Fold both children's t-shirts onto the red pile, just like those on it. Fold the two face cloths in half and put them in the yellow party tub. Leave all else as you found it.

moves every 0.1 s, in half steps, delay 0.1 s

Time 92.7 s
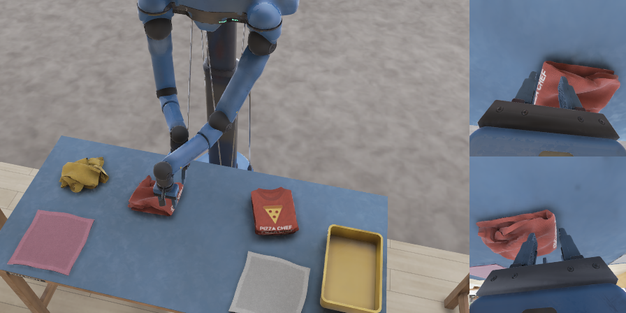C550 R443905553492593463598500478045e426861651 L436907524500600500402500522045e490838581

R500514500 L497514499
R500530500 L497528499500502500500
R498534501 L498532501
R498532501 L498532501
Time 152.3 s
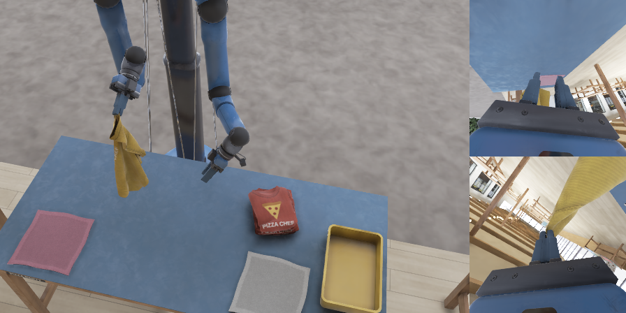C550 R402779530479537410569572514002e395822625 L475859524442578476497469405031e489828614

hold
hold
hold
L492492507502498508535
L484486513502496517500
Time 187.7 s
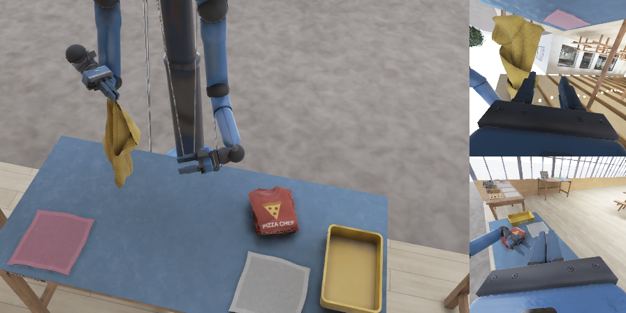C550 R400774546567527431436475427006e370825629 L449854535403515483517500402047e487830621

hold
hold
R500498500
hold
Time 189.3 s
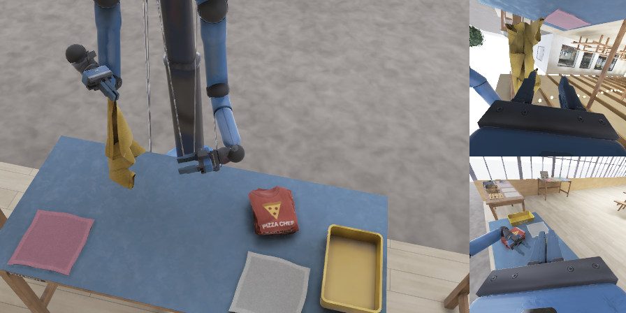C550 R400774546567527431436475427006e370825629 L449854535403515483517500402047e487830621

hold
hold
hold
hold
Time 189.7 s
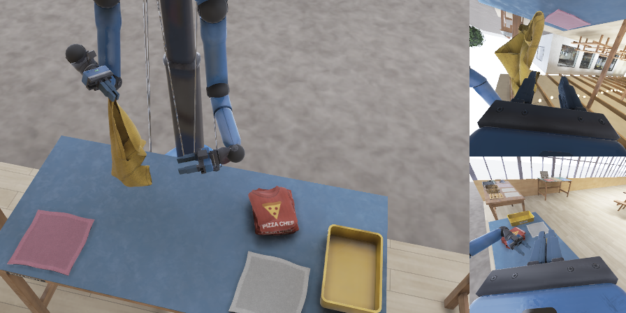C550 R400774546567527431436475427006e370825629 L449854535403515483517500402047e487830621

hold
hold
hold
hold
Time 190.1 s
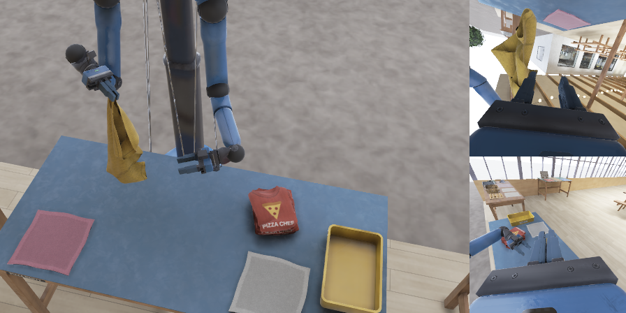C550 R400774546567527431436475427006e370825629 L449854535403515483517500402047e487830621

hold
hold
hold
hold
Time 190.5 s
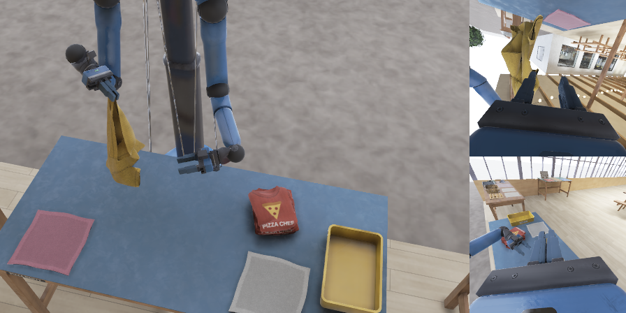C550 R400774546567527431436475427006e370825629 L449854535403515483517500402047e487830621

hold
hold
hold
hold
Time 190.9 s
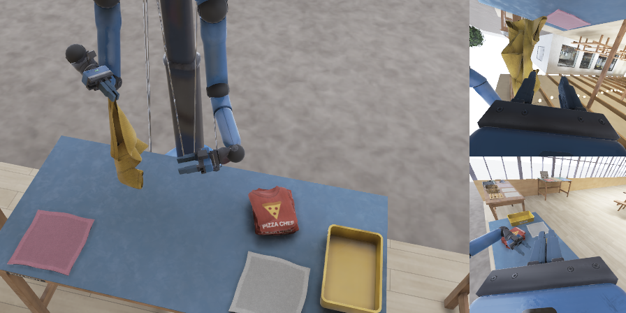C550 R400774546567527431436475427006e370825629 L449854535403515483517500402047e487830621

hold
hold
hold
hold
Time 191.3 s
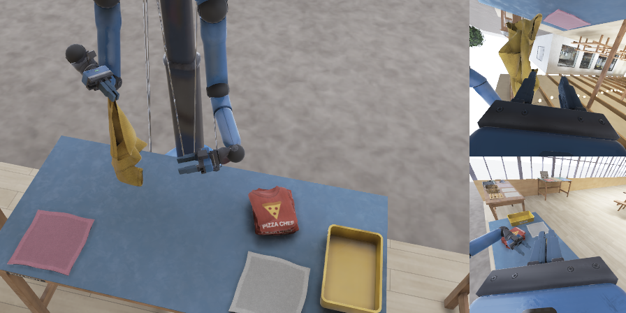C550 R400774546567527431436475427006e370825629 L449854535403515483517500402047e487830621

hold
hold
hold
hold
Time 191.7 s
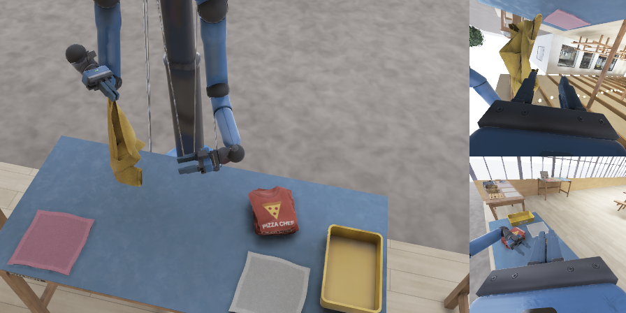C550 R400774546567527431436475427006e370825629 L449854535403515483517500402047e487830621

hold
hold
hold
hold
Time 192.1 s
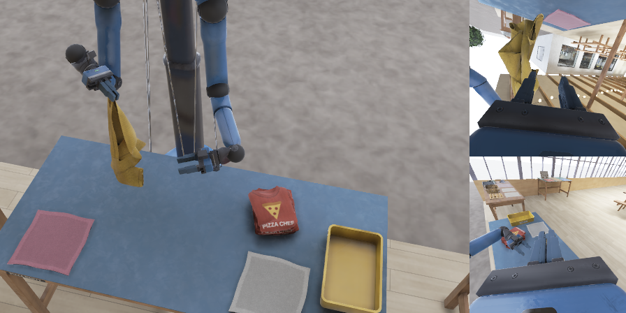C550 R400774546567527431436475427006e370825629 L449854535403515483517500402047e487830621

hold
hold
hold
hold
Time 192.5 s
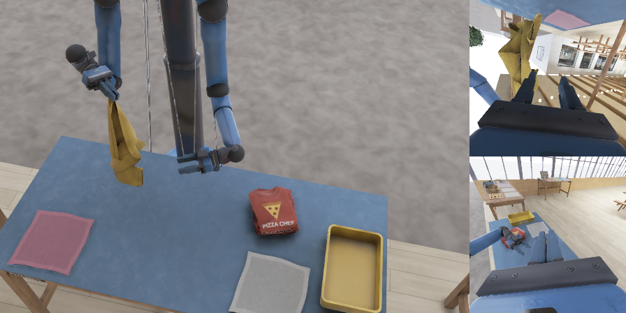C550 R400774546567527431436475427006e370825629 L449854535403515483517500402047e487830621

hold
hold
hold
hold
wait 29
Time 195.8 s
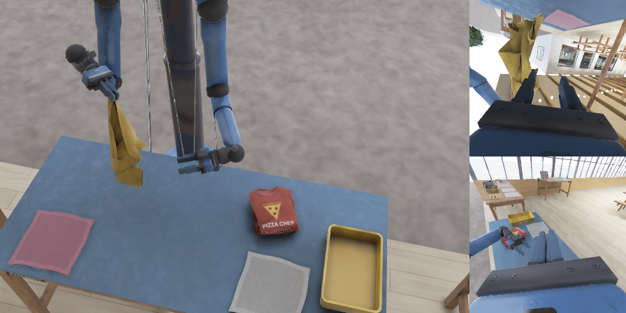C550 R400774546567527431436475427006e370825629 L449854535403515483517500402047e487830621

hold
hold
hold
hold
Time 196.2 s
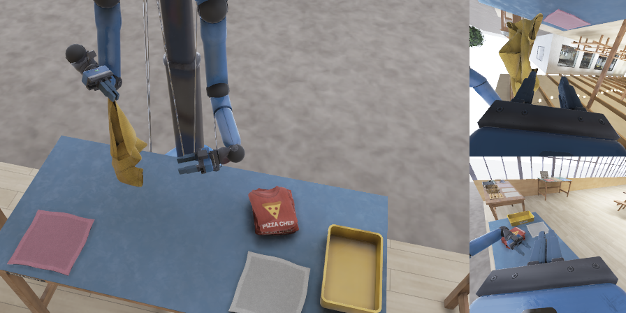C550 R400774546567527431436475427006e370825629 L449854535403515483517500402047e487830621

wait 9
R502500504500494500500 L499492503509498500510
R504500507501488497500 L497484504518498499500
R505500509503484494500 L494478506524498498500
R507500508505482493500 L492474507530498497500
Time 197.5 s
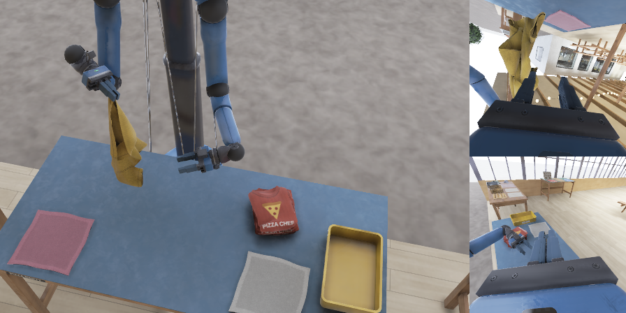C550 R401774547571526434439475425006e370825628 L449852535403516483518506402047e486830622

R508498510503480494500 L493472508533498498500
R508500510503480494500 L495472507533498498500
R508500511505480493500 L495472507533498498500
R508498511505480493500 L494472506531498499500
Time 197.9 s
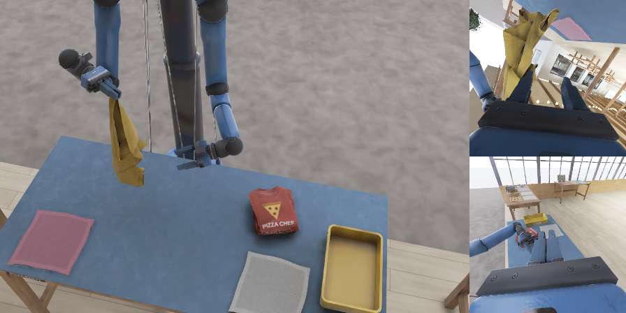C550 R402774549581524446450481416006e368824626 L447847537403522486521529407057e486830623

R508498510503480494500 L494472506531498499500
R508500510503480494500 L495472507533498498500
R508500510503480494500 L495472507533498498500
R508500511503478494500 L492472507533498498500
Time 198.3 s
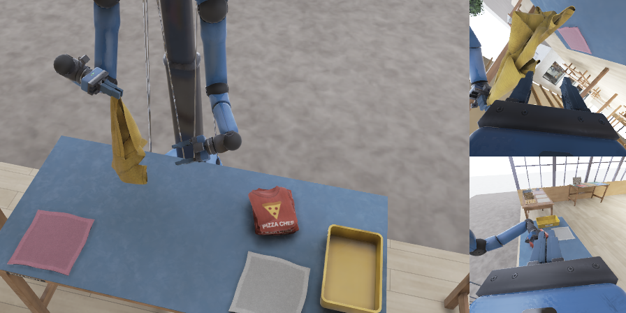C550 R404774551589521460462486408006e366823623 L446840538404526490523551417057e486830622

R510500510505478493500 L492472507531498499500
R509498509505480493500 L495472507531498499500
R508498510504480495500 L495472507533498498500
R508500510504480495500 L495472507533498498500
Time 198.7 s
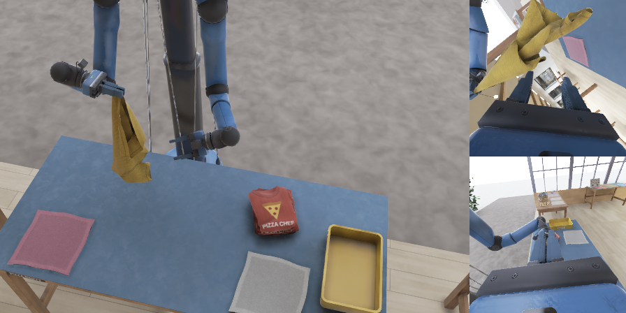C550 R406774553596517476477491403006e366821620 L444834539405530495525570433057e486830620

R508500511503480494500 L494472506533498498500
R508500511503480494500 L494472506533498498500
R508500510505480493500 L494470506531498499500
R508500510505480493500 L493472508531498499500
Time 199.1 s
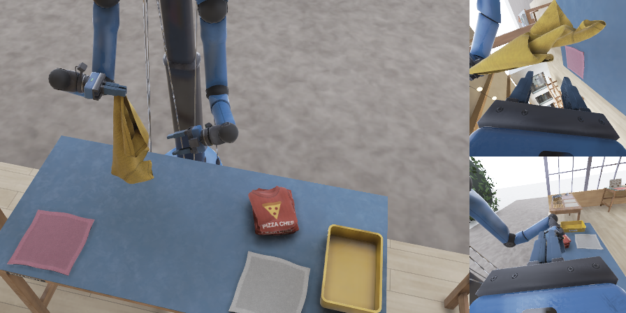C550 R408774555599513492492495400006e366820617 L443828541405532501528584454057e486829616

R508500510503480494500 L493472508533498498500
R508498510503480494500 L495472507533498498500
R508498510503482494500 L496474505530498500500
R508500510503484494500 L496476505527498499500
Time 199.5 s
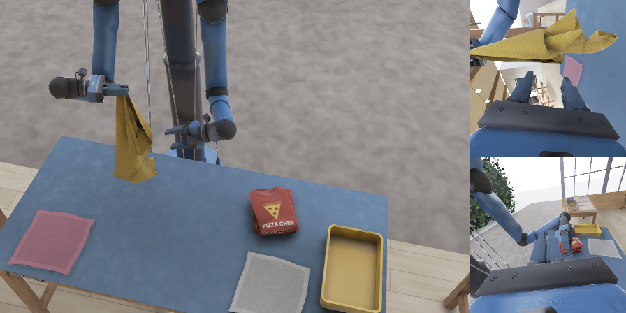C550 R409774557599508508508498400006e366818614 L442822542406532508530593477057e486828613

R507500508503486496500 L496482505522498499500
R505500504502490499500 L496488505515500499500
R502498504 L497492504507500501500
L501496502
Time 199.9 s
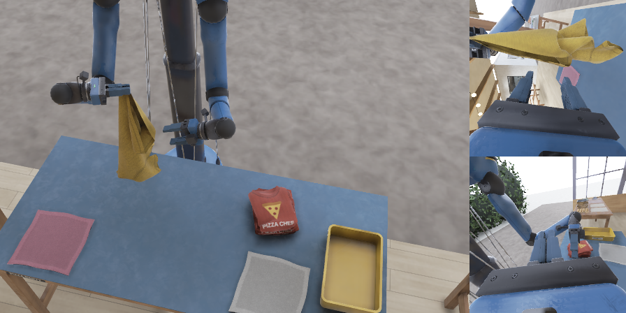C550 R411774559598504518518500402006e367817612 L441818543406531512531595493057e486827610

hold
R500500500
hold
hold
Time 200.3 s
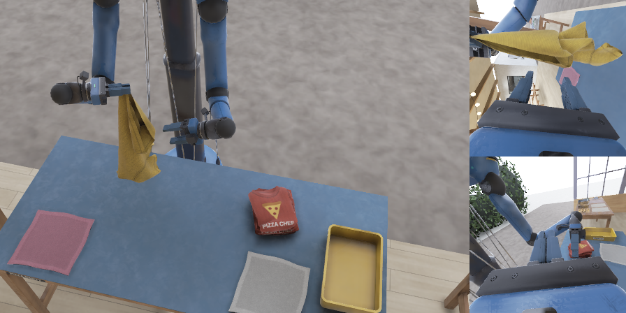C550 R411774559598504518518500402006e367817612 L441817543406531512530595494057e486827610

hold
hold
hold
hold
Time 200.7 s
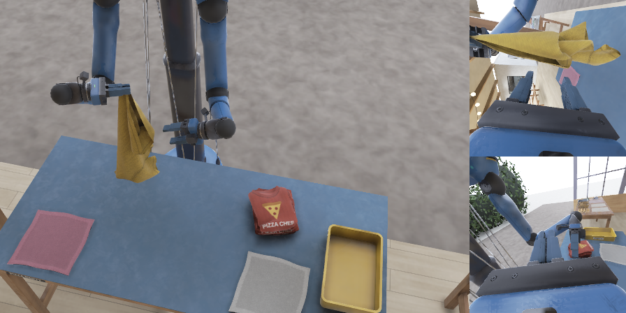C550 R411774559598504518518500402006e367817612 L441818543406531512530595494057e486827610

hold
hold
hold
hold
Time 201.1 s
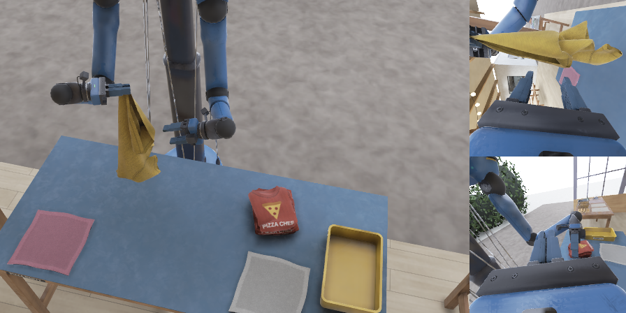C550 R411774559598504518518500402006e367817612 L441818543406531512530595494057e486827610

hold
hold
hold
hold
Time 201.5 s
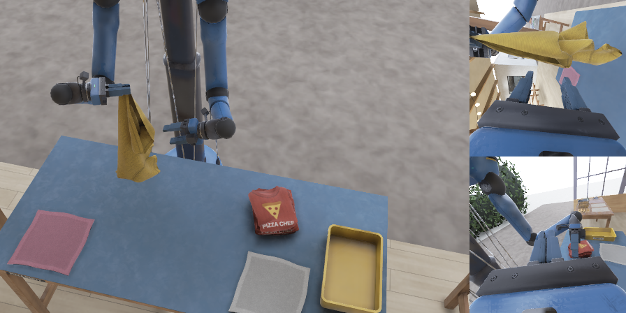C550 R411774559598504518518500402006e367817612 L441818543406531512530595494057e486827610

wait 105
R498506501501500497500 L495508503499500494492
R498514501 L487516505499502489500
R498520501 L481520508497502486500
R496524502499500498500 L480524509498502483500
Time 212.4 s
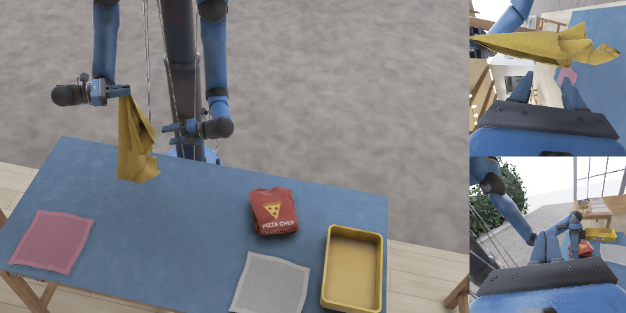C550 R411776559598503518518500402006e367818614 L439819544407534513534594493057e486828611

R496528502501500497500 L480528509497502481500
R498528501 L480528509497502481500
R498526501501500497500 L480528509497502481500
R496526502 L480528509497502481500
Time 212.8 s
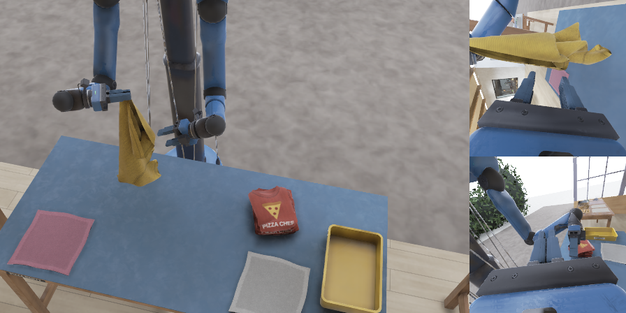C550 R410782559598502518518500402006e368820617 L435825546413547513546588490049e484828612

R496528502 L480528509497502481500
R498526501499500498500 L480528509497502481500
R498526501501500497500 L478528510497502481500
R496526502 L478528510497502481500
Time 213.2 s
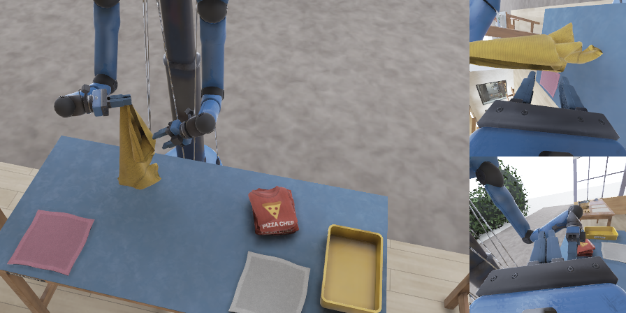C550 R409788559598500518518500402006e368821619 L430832547421560513558580487049e481828613

R496524502501500497500 L481526508497502481500
R498522501 L483522507498502483500
R499518503 L488518507498502488500
R499512503 L491512505498500492500
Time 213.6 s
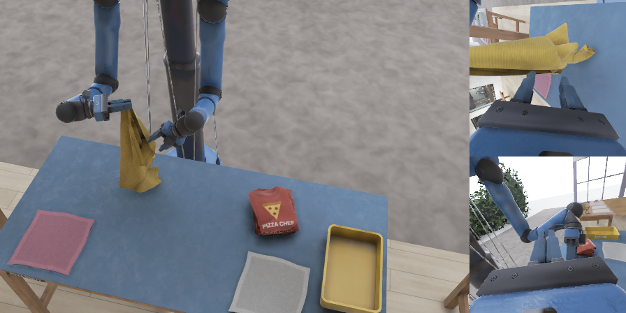C550 R409793559598498518518500402006e368822622 L426838549430570513569571485049e479828614

R500506500 L495506503500500496500
hold
hold
hold
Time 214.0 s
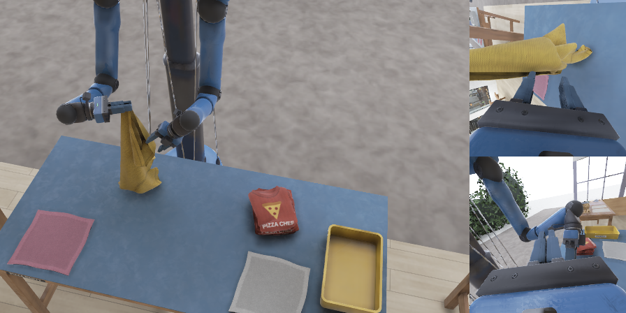C550 R409795559598498518518500402006e368823622 L424840550433573513572568484049e478828614

hold
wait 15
L494504501499500498500
L486508503500500496500
L480514504499502494500
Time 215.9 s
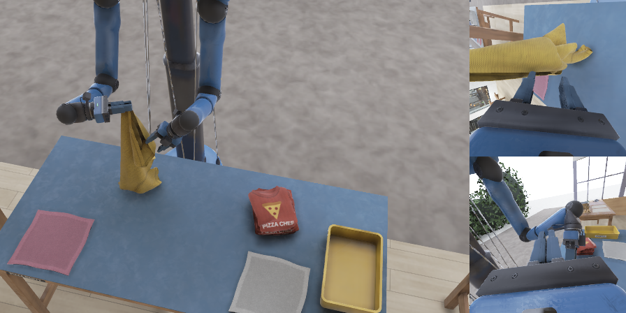C550 R409795559598498518518500402006e368823622 L423840550434574513572567484049e478828614

L475518505498502492500
L477520504500500491500
L480520504500500491500
L482522505500500491500
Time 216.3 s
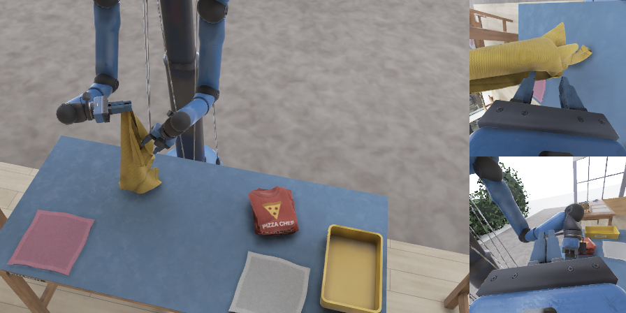C550 R409795560598498518518500402006e368823622 L418845551439578513576563483049e476828614

L484524504501500493500
L486524503499502494500
L489526504498502492500
L490526503498500492500
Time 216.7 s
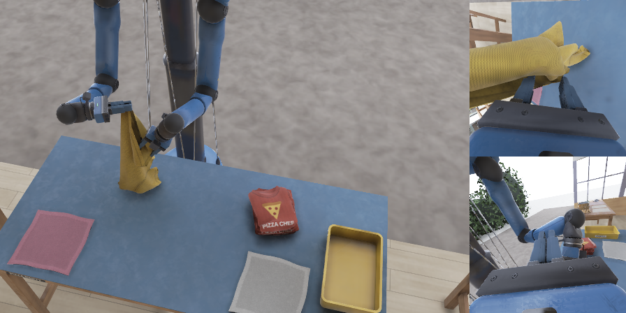C550 R409795560598498518518500402006e368823622 L415850551444582513580558482049e475828614

L492524502498500492500
L496520502499500494500
L498512501
L498506501
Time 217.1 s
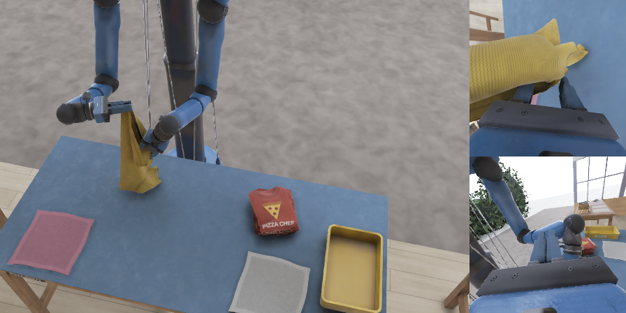C550 R409795560598498518518500402006e368823622 L413855552448584512582554481049e474828615

hold
hold
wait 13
L504506500499500498500
L509514500
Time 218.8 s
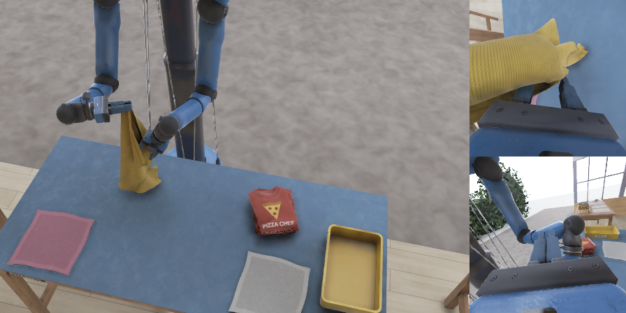C550 R409795559598498518518500402006e368823622 L413856552448584512582554481049e474828615

L511518499502500499500
L514518497
L518514495499500498500
L520512496498500496500
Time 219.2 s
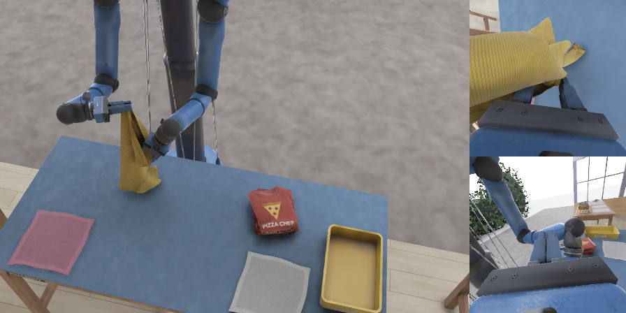C550 R409795560598498518518500402006e368823622 L416859551449585513583553482049e474829616

L520512496499500494500
L523510496
L524508494498500496500
L526506493498500496500
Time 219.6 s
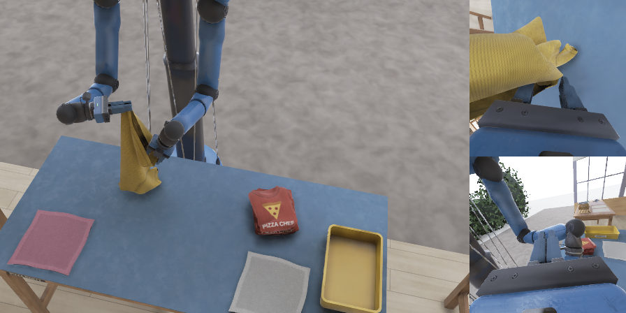C550 R409795560598498518518500402006e368823622 L420862550451587512585550481049e475829616

L527504495500500496500
L524504494500500496500
L519502494498500496500
L514500497
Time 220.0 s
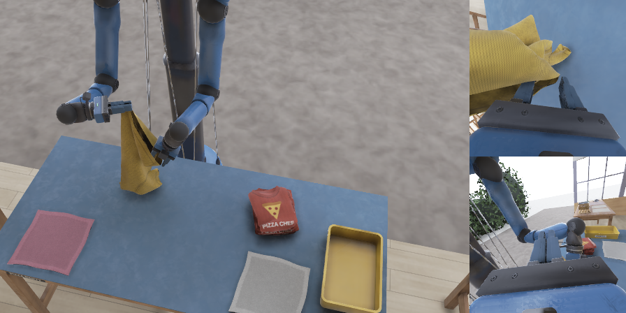C550 R409795560598498518518500402006e368823622 L426863549454588511586548481049e476829616

hold
hold
L500500500
hold
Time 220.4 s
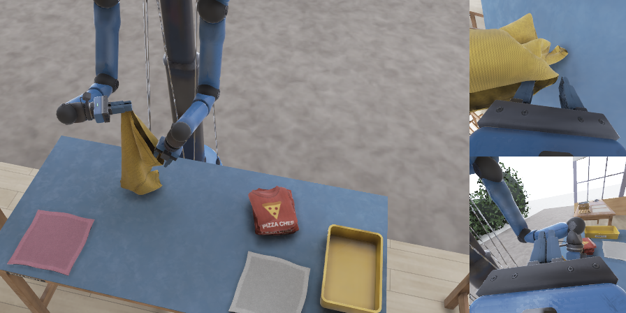C550 R409795560598498518518500402006e368823622 L428863548455588511586547481049e477829617

hold
hold
hold
hold
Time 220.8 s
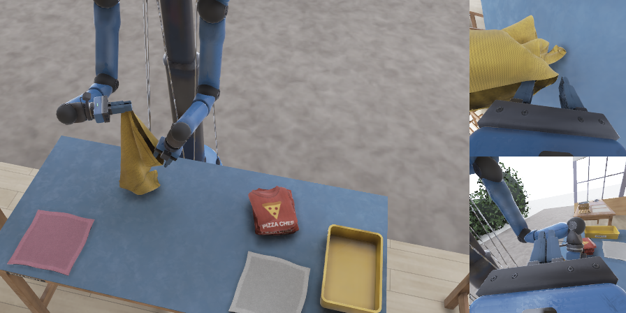C550 R409795559598498518518500402006e368823622 L428863548455588511586547481049e477829617

hold
hold
hold
hold
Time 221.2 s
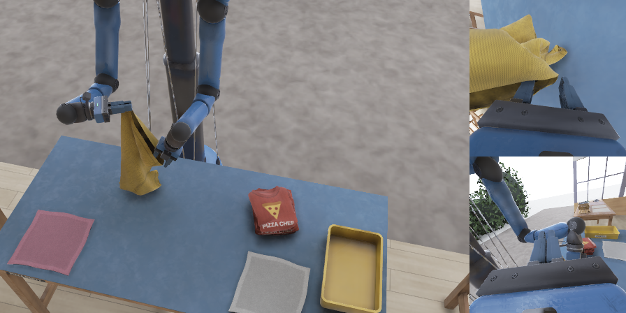C550 R409795560598498518518500402006e368823622 L428863548455588511586547481049e477829617

hold
hold
hold
hold
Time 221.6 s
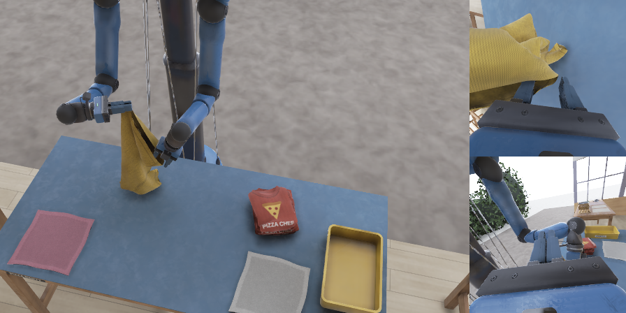C550 R409795559598498518518500402006e368823622 L428863548455588511586547481049e477829617

hold
hold
hold
hold
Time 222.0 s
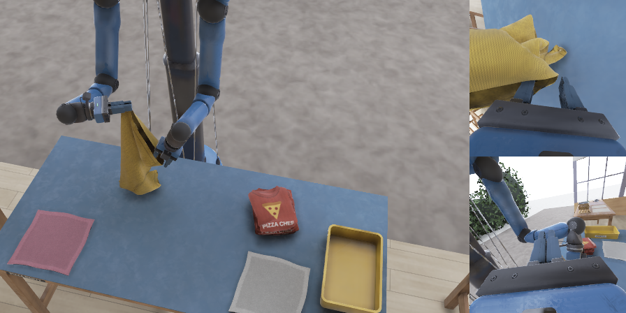C550 R409795559598498518518500402006e368823622 L428863548455588511586547481049e477829617

hold
hold
hold
hold
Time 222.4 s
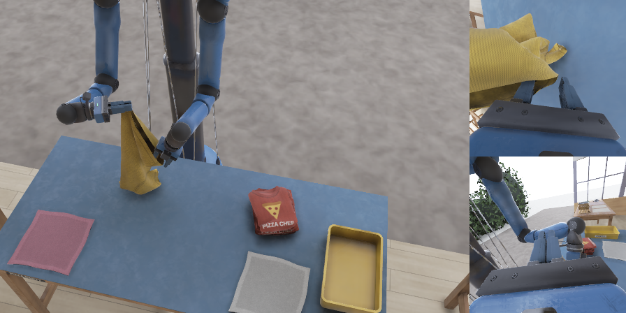C550 R409795560598498518518500402006e368823622 L428863548455588511586547481049e477829617

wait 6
L503504501503500505500
L505510502504500511500
L505514502505500518500
L504516503505500522500
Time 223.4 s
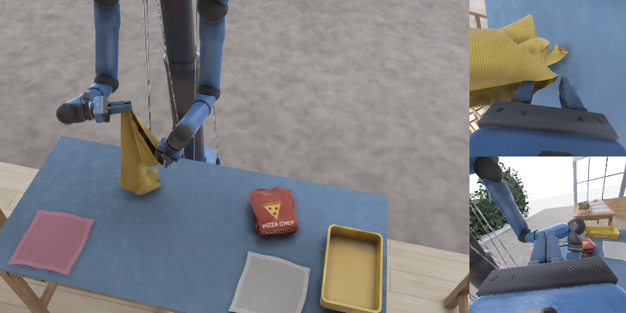C550 R409795560598498518518500402006e368823622 L428864548451586512584551481049e477829617

L504516503506500524500
L501516502506500524500
L499514503506502524500
L496512505505502522500
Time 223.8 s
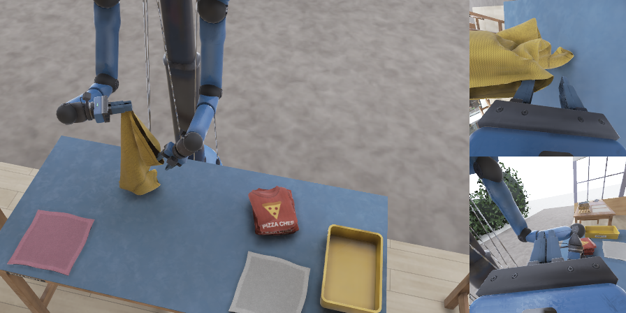C550 R409795560598498518518500402006e368823622 L429868549436575516574566484049e480829618

L493510504506500519500
L494508506506500519500
L494506506504502516500
L495504503503502510500
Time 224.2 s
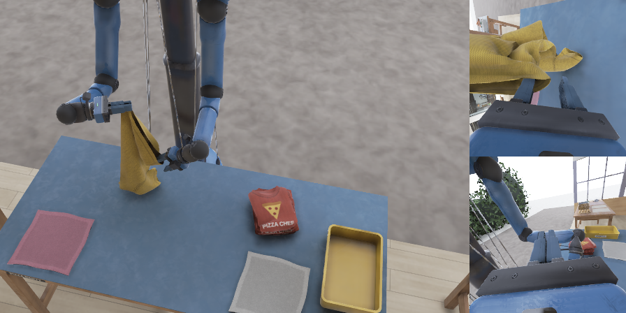C550 R409795559598498518518500402006e368823622 L428871550425563520562578487049e481829617

hold
L500500500501500502500
hold
L501500502
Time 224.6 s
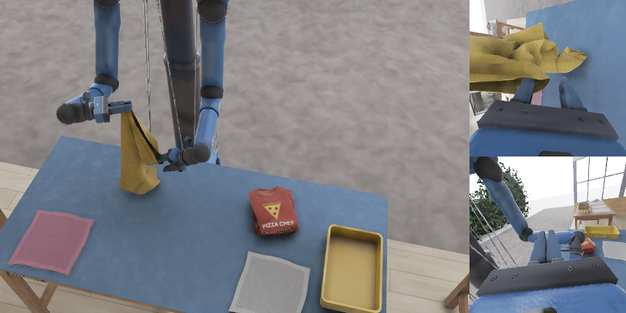C550 R409795559598498518518500402006e368823622 L427871550422559522558581487049e481829616

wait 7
L500500500500500500492
hold
hold
hold
hold
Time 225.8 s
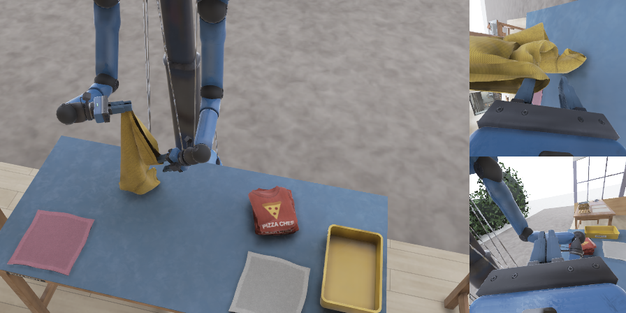C550 R409795559598498518518500402006e368823622 L427871550422559522558581488041e481829616

L501498502500500500492
hold
L500500500500500500492
hold
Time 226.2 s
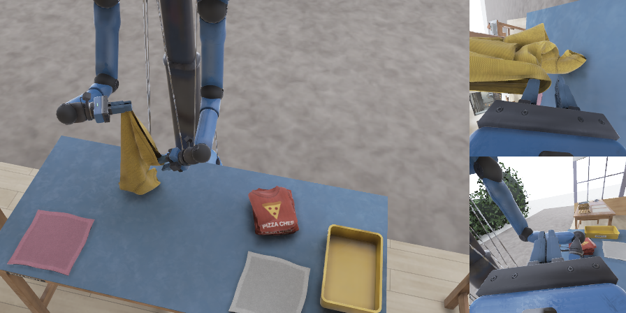C550 R409795560598498518518500402006e368823622 L427871550422559522558581488026e481829616

L498500501500500500492
hold
L500500500500500500493
hold
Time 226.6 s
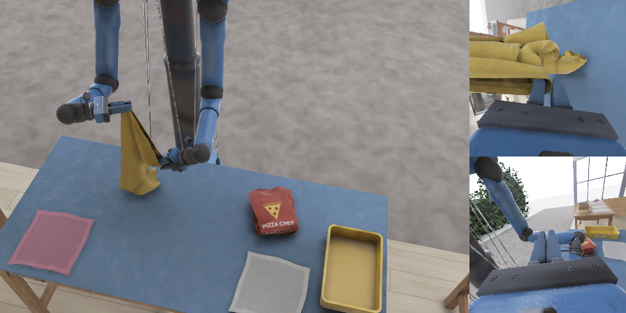C550 R409795559598498518518500402006e368823622 L427871550422559522558581488010e481829616

L501498502500500500496
hold
L500500500500500500497
hold
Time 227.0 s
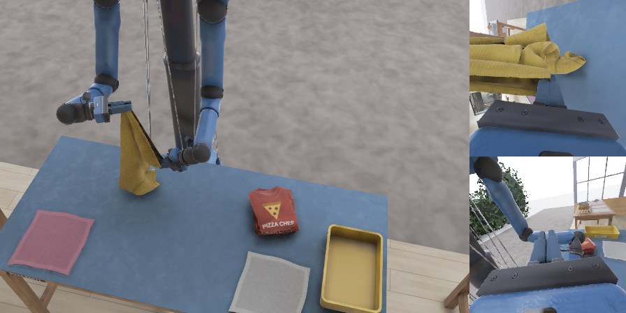C550 R409795559598498518518500402006e368823622 L427871550422559522558581488003e481829616

hold
hold
hold
hold
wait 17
